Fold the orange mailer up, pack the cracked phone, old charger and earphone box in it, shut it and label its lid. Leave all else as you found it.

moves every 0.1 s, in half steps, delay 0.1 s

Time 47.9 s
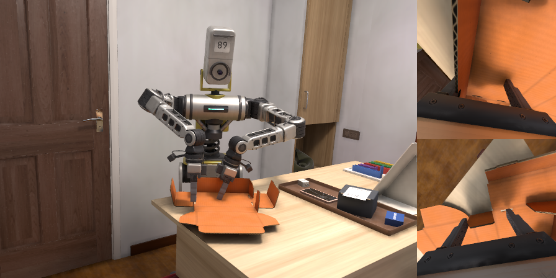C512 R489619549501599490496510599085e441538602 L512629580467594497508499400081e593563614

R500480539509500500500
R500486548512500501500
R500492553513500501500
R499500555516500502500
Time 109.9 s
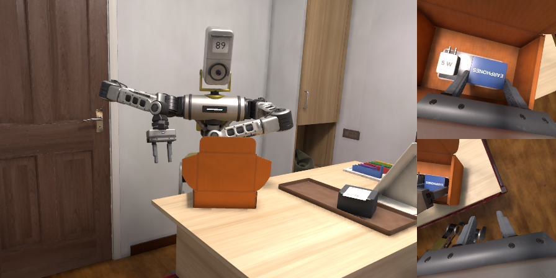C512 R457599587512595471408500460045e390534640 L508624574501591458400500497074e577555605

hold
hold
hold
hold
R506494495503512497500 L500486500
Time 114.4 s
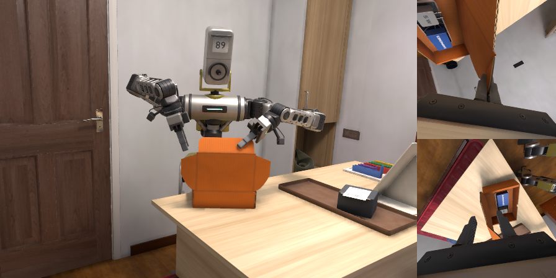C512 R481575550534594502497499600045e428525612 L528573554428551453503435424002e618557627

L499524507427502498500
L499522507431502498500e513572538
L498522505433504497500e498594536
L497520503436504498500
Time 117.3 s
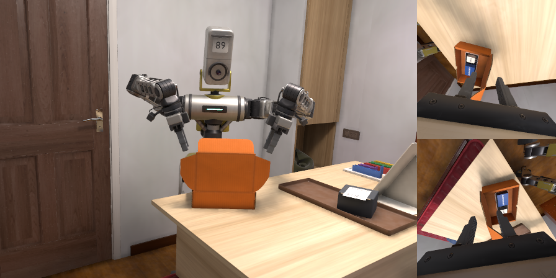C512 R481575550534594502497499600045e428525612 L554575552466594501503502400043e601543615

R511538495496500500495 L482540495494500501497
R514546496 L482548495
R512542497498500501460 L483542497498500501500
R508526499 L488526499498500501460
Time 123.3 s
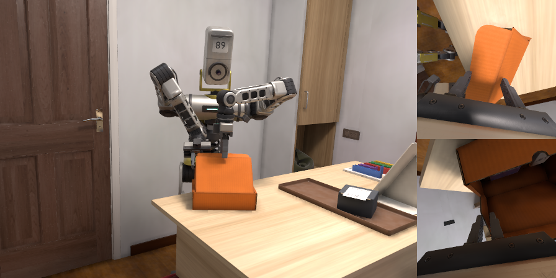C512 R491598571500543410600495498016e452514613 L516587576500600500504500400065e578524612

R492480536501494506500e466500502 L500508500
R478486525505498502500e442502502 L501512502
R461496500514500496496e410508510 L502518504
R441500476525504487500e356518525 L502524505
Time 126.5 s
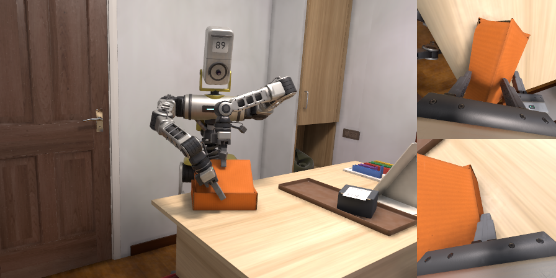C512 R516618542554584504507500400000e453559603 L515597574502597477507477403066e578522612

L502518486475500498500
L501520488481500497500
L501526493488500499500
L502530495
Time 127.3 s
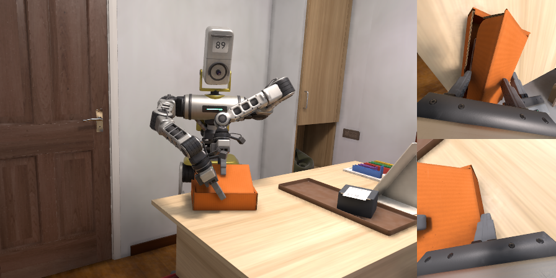C512 R516618542554584504507500400000e453559603 L515607572503593464507463407067e576524611

L501522497525500502500
L502520495527500501500
L502518495525500502500
L503512497516500502500
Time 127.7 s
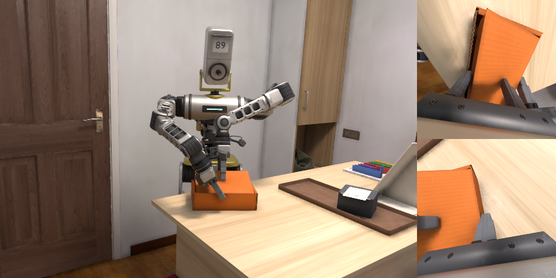C512 R516618542554584503507500400000e453559603 L515610572502597477507477403066e576528609

L503510497
hold
hold
L501504508513498501520
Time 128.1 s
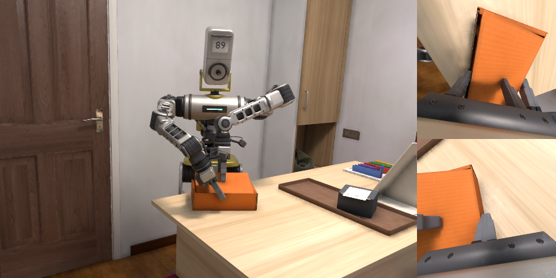C512 R516618542554584503507500400000e453559603 L515610572501598481507481402066e576530609

L500504520522498501524
L499510522521500502500
L498514514514500502500
L500524509
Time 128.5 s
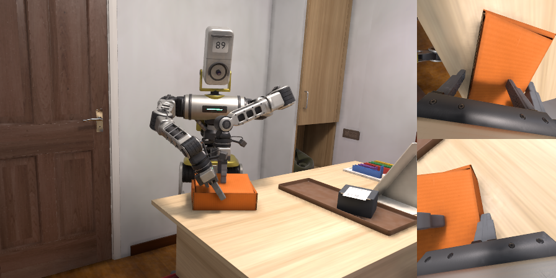C512 R516618542554584504507500400000e453559603 L515612575500600492508492401091e577533608

L501526506
L500526504
L499524503
L499522503
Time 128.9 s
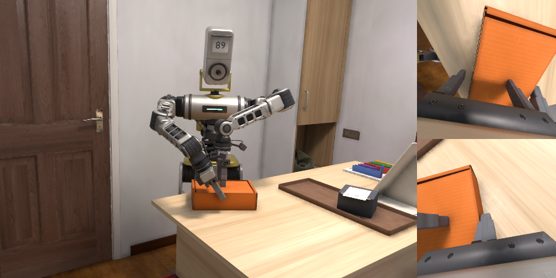C512 R516618543554584504507500400000e453559603 L515615575500600492508493401090e576534608

hold
L502520504
hold
R498500496 L502518504509502500497
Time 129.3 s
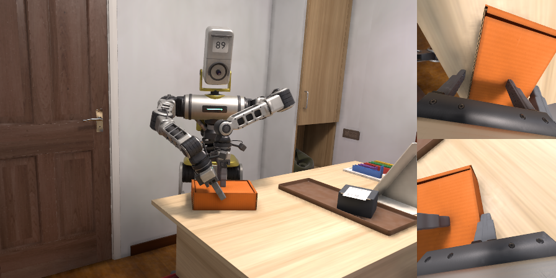C512 R516618543554584504507500400000e453559603 L515615575500600491508491401090e576534608

R493490494 L503504503508502499500e496498500
R483476490 L508486503509504496476
R464454488 L523456496509514491500
R448442492 L538430487505524487475
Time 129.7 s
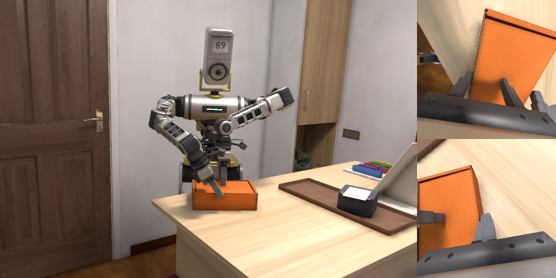C512 R512612541554584504507500400000e450557603 L518611575503600494503494400064e576532608

R436442504500500509500 L560430482505536476500
R431452522499500518500 L576442475506544469495
R435462540498500529500 L594458469509546467500
R440474551497500538500 L601472466512546464500
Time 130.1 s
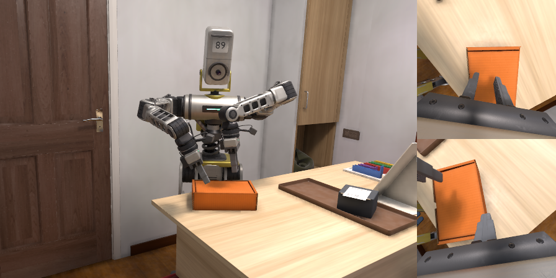C512 R498602545543590503507500400000e436546605 L534598569522597495472501404034e580526611

R457484546498498534500 L604480464514546463500
R471492533499500522500 L604482464516546462500e504492505
R485498515500500511500 L606486463520544461500e502494504
L606488463521542460500e502502499
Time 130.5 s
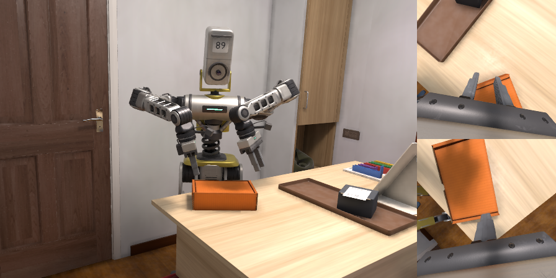C512 R491599552527596501507499400000e432539607 L553594562543590494448520417034e581525612

L606496463524542461500e503508497
L607502465529540461500e502514495
R503500501 L605506466533538461500e509532491
L604508464533536461500e510538489
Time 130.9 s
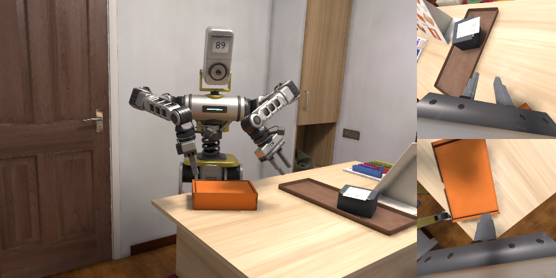C512 R491599552526597502508500400000e431538607 L577594554566575494437552442034e582526611

L606510463536534464500e515546489
L604508464539532465500e516550491
L601510466540528467500e517556494
L593510467537526470500e512552492
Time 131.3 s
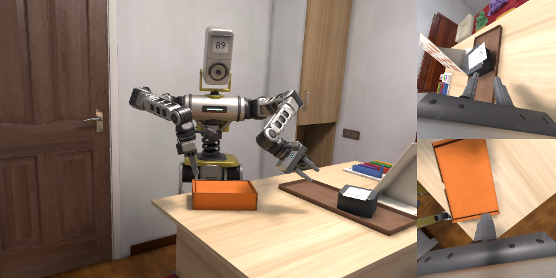C512 R491599553526597502508500400000e431538607 L602596546584554495446582480034e586539609

L572508474529520476500e513542499
L545504484519514485500e511530500
L520502491
L505500496501502497500
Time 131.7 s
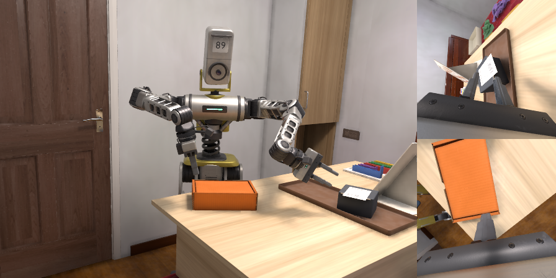C512 R491599552526596502508500400000e431538607 L614597542590544493456590499034e588546608

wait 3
L500500500
hold
R501500502
hold
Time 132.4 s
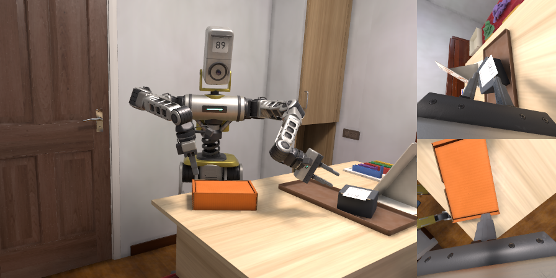C512 R491599553526596502508500400000e431538607 L613597542590543493456590499034e587546608

hold
hold
L506518499500500485500
L513536499498500470500
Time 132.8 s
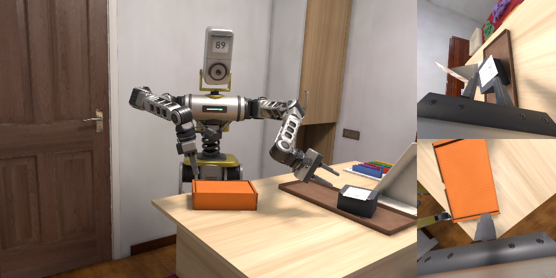C512 R491599553526596502508500400000e431538607 L614598542592540493460592498034e586548608

L515552495496502458500e459586488
L520554495496502451500e449612494
L531544497497500464500
L542522496498500481500
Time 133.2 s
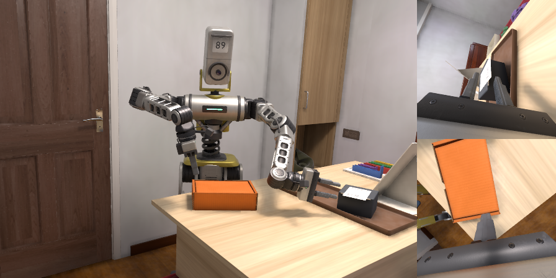C512 R491599553526597502508500400000e431538607 L619609541599511492489599496034e577567607

L547508497499502492500
L539506498501502497466
L523502498
hold
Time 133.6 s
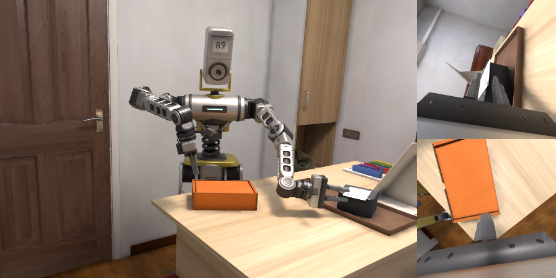C512 R491599553526597502508500400000e431538607 L627610541599507492493600496010e577571608

hold
L502498499496500502500
L502488499482500513500
L503478503467500524500
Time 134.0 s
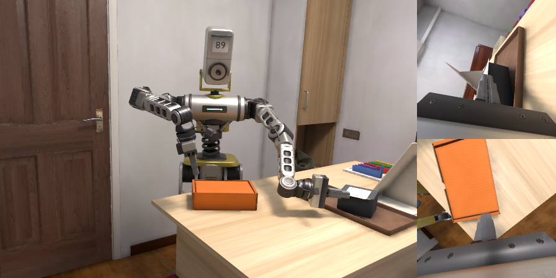C512 R491599553526596502508500400000e431538607 L627610540599508492491599494000e578571608

L507466506459500527500
L509462509461500526500
L511456515465500524500
L510450517470500520500
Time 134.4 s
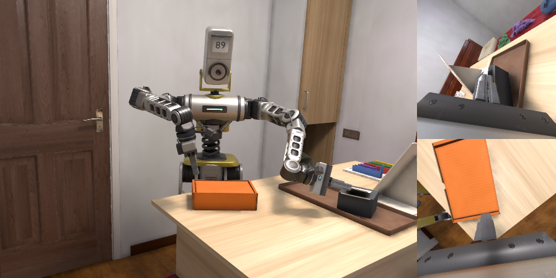C512 R491599553526596502508500400000e431538607 L629601542596526486471589464000e595553611

L507434510482500513500
L502426504
L500450500
L500482500
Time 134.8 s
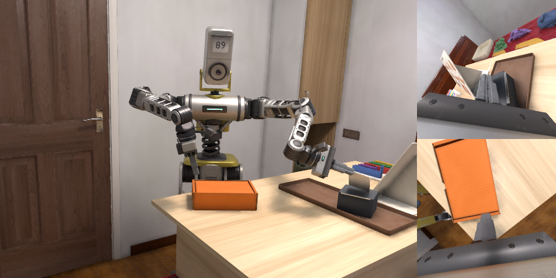C512 R491599553526596502508500400000e431538607 L629588544594530484466583457000e601544615

hold
hold
L490508498491500509500
L480514494481500522500
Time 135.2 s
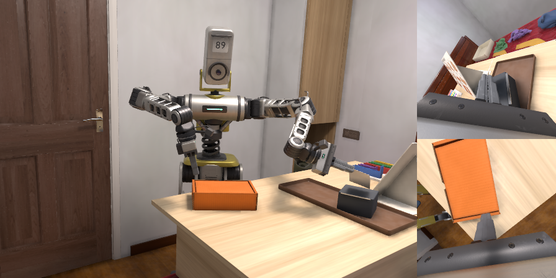C512 R491599553526596502508500400000e431538607 L628588544593532483464582455000e601543615

L463520490468498536500
L446518487458496549500
L433502488454492558500
L426484491452488563500
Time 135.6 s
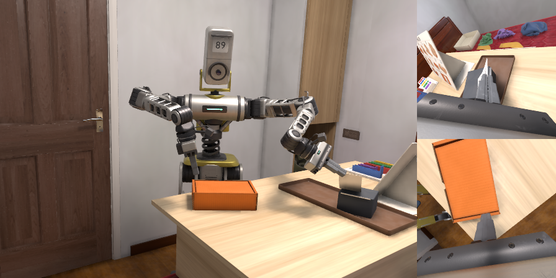C512 R491599553526596502508500400000e431538607 L618591541579556473443549434000e606541618

L418478497455482566500
L414480503460476568500
L409486508467470569500
L408494510472466570500
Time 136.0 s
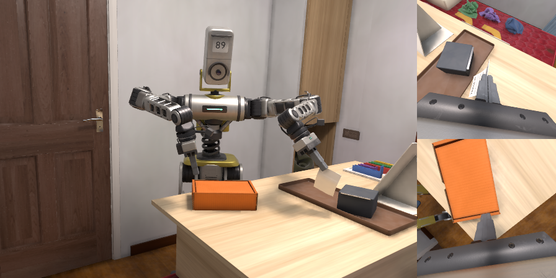C512 R491599553526596502508500400000e431538607 L602587542553577464442502418000e610540622

L406500516476462570500
L406502520481460570500
L404502521487458569500
L403502524493454569500
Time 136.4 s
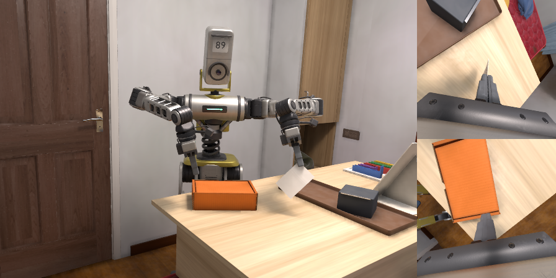C512 R491599553526596502508500400000e431538607 L581586545519590461477465409000e614542624

L405500527497452567500
L409500527502452567500
L412502528508452567500
L415502529512452567500
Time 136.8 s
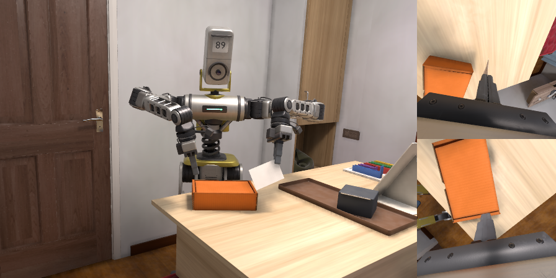C512 R491599553526596502508500400000e431538607 L558586552483591462534469411000e616548626

L416500529516452565500
L421500529520450564500
L425500529524452564500
L432500528526452563500
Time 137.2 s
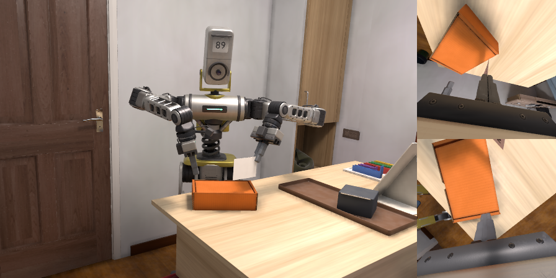C512 R491599553526596502508500400000e431538607 L541586558455581462571507430000e618555628

L437500526530454561500
L441502524534456561500
L444506523537456562500e508526514
L451510522539458562500
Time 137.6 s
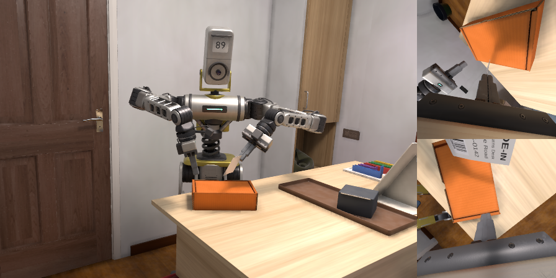C512 R491599553526596502508500400000e431538607 L529587563436566462576550459000e619560630

L457518521542460560500
L462526519544462559500
L468522517546464558500
L472512515546466558500
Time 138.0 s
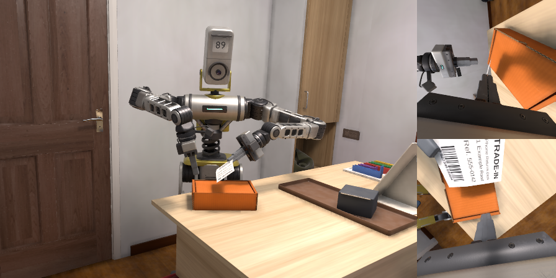C512 R491599553526596502508500400000e431538607 L520591568422547458551586501000e621567633

L477500512545468557500
L483492512543472553500
L489490509533478540500
L492494506520486526500
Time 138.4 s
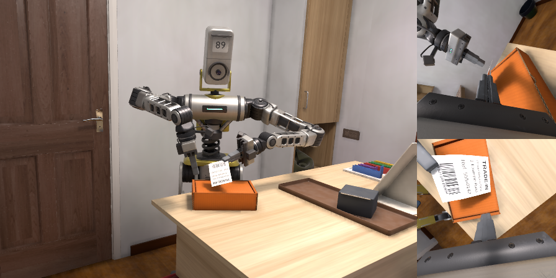C512 R491599553526596502508500400000e431538607 L516590571417528452507591540000e621577638

L496496502510492513500
L498498501504498505500
hold
hold
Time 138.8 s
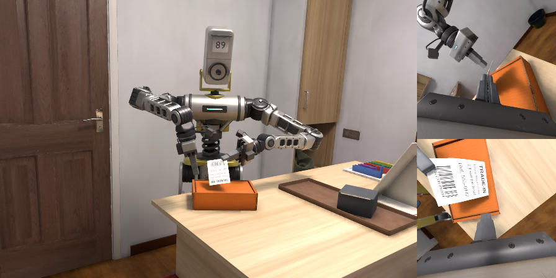C512 R491599553526596502508500400000e431538607 L515590571417525450500590544000e620580639

L500516500
R504500500 L500530500
R525508502 L500536500
R552518503 L501536502e499508503
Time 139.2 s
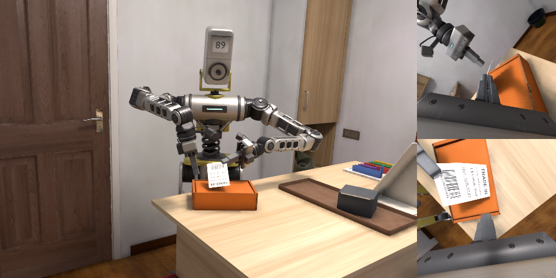C512 R493600553526596502508500400000e433538607 L515595571417525450500590544000e620582639

R575530506 L500542511491500500500e500522515
R584538506 L499548522482500499500e498540529
R570544506 L497542523484500498500e496538530
R546546506 L498530514490500498500e496524520
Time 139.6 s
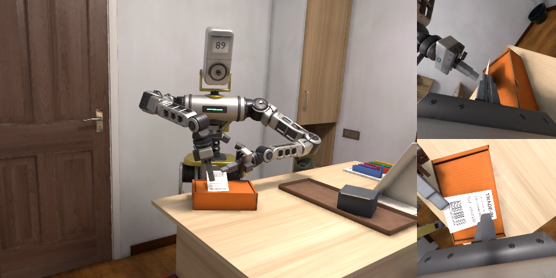C512 R510608554526597502508500400000e445543604 L515604575417521448501593536000e619588644

R522538501 L500516504e498512510
R506528499 L501506502498500501511e499504503
R500514500 L500500500
R498508501
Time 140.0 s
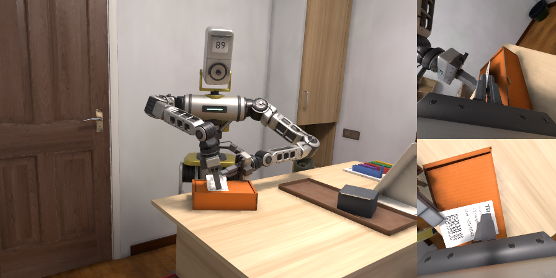C512 R512613554526596502507500400000e448545603 L515606575417520448501594534011e619589645

hold
L501500502
L513496510
L528492518
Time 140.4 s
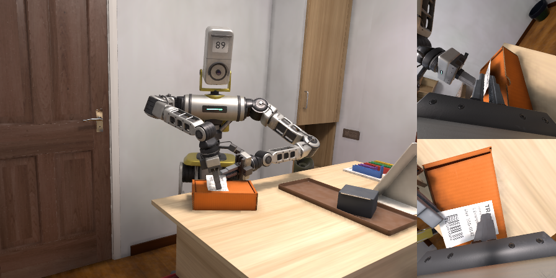C512 R512613554526596502507500400000e448545603 L516606576417520448501594534011e620589646

L536490521
R498506501 L535488519502500499500
R499494503 L531484515504500494500
R498480510 L529478511507500490500
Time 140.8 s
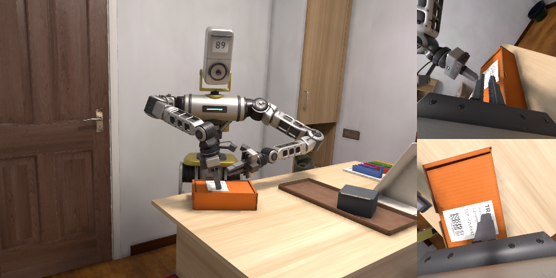C512 R512613555526597502508500400000e448545603 L523603580418522448503594535011e627581651

R497480537 L538464516511500484500e527430507
R495496562 L547456521513500479500e533414516
R494516546 L542460521512500482500
R498526516 L528474514508500488500
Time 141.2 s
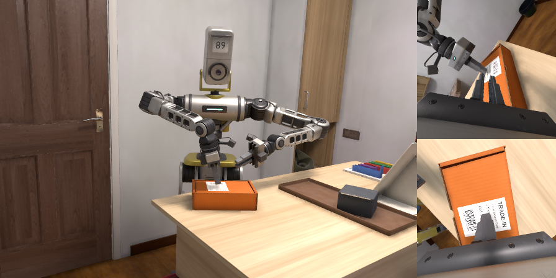C512 R512612564526597501508499400000e441541604 L532595584422537450515589542011e633566654

R501522502 L513488505504500494500
R500506500
R499494503 L500500500
R500480509
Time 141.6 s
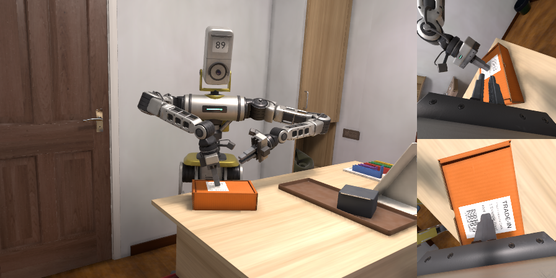C512 R512613564526597502508500400000e441542604 L534593585423540451517588544011e634564655

R497480537
R495496562
R496518545e485488505
R498528516
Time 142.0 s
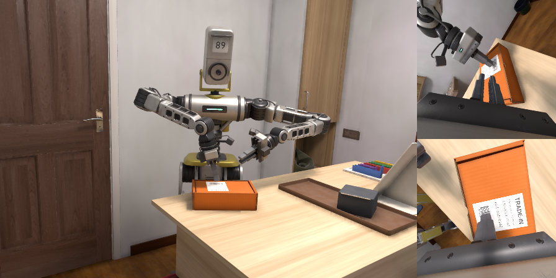C512 R511611573526597502508500400000e437538606 L534593585423539451517588544011e634564655

R501522502
hold
hold
hold
hold
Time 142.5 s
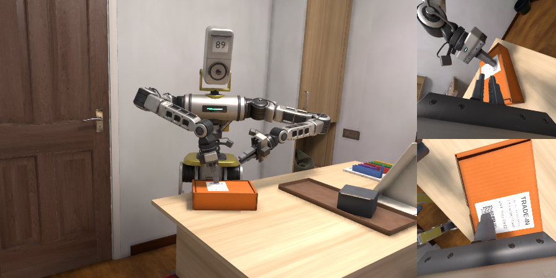C512 R511613573526596501507499400000e437538606 L534593585423539451517588544011e634564655

hold
L500500496
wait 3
R498494501 L502500499502500499529
R493476499501500502510
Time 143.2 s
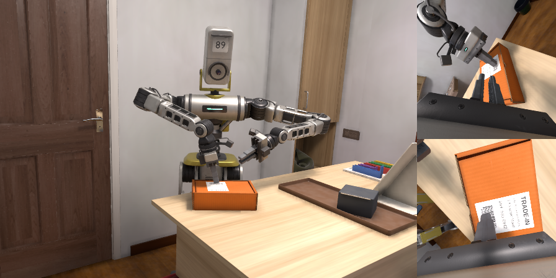C512 R511613573526596501507499400000e437538606 L534593585423539451517588544011e634564655

R476454495500500500509 L500500500
R453444493500500500519
R425450490
R407458487500500500527
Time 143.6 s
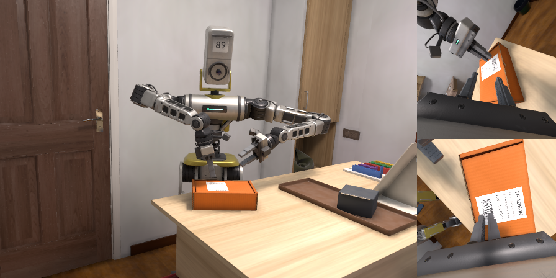C512 R503604572526597501507500400021e428533609 L534593585423540451517588545040e634564655

R399466486
R407472487502500499505
R430480490
R455486492
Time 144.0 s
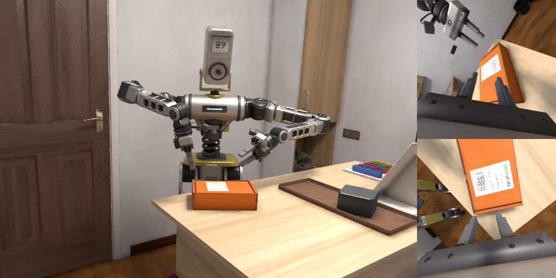C512 R485597570526596502507500400040e416532615 L534593585423540451517588545040e634564655

R479492496
R493498499
hold
hold
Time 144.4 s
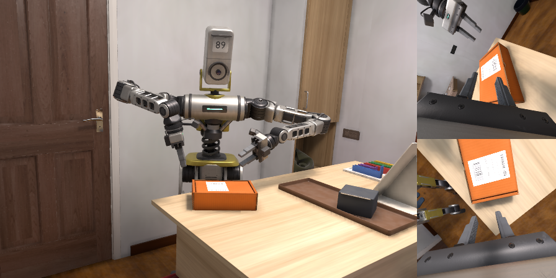C512 R479595569526596502507500400040e413532617 L534593585423540451517588545040e634564655

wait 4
L499500503
hold
L500500500
hold
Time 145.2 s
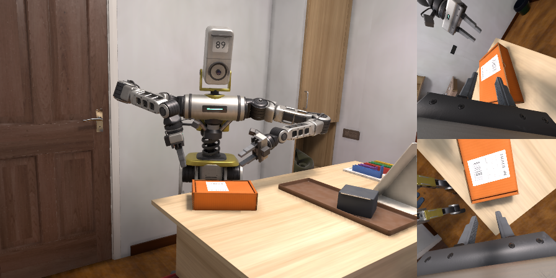C512 R479596569526596502507500400040e413532617 L534593585423540451517588545040e634564655

hold
hold
hold
hold
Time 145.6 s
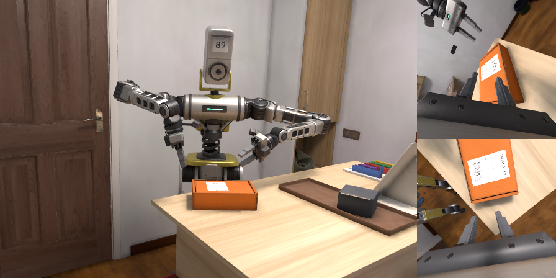C512 R479596569526596502507500400040e413532617 L534593585423540451517588545040e634564655

hold
hold
